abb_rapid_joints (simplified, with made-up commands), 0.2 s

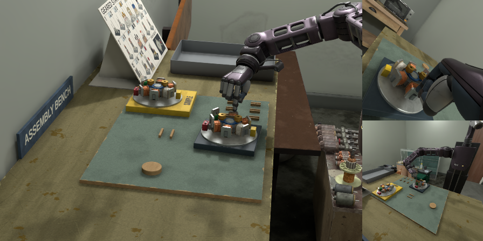R joints 74 81 -97 83 156 -63 -97, 415 -333 80, 8 38 -92, 34 86 38, 0, tips 18 37 68, 14 41 105, 5 36 63, -9 34 56, -19 32 50. Torso joints 670. Base. Camera 245 1136 734, 19 -88 -43, -97 -22 3
MoveAbsJ [74.4,81.5,-97.1,83.0,156.4,-62.5,-96.9], v10, fine, tool0;
g_MoveTo 0.0;
Set_thumb [17.6,37.0,67.7];
Set_index [14.4,40.5,104.7];
Set_middle [5.4,36.1,62.8];
Set_ring [-8.6,33.6,55.9];
Set_little [-19.0,32.1,50.0];
Set_torso [669.5];
Set_base [0.0,0.0,0.0];

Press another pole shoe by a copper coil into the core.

MoveAbsJ [73.2,80.8,-97.6,82.3,156.8,-62.0,-98.3], v30, fine, tool0;
Set_thumb [18.3,36.9,68.3];
Set_index [14.4,38.5,103.7];
Set_middle [5.0,35.9,62.7];
Set_ring [-8.6,33.6,56.0];
Set_little [-18.9,32.2,50.3];
Set_base [0.0,0.1,0.0];
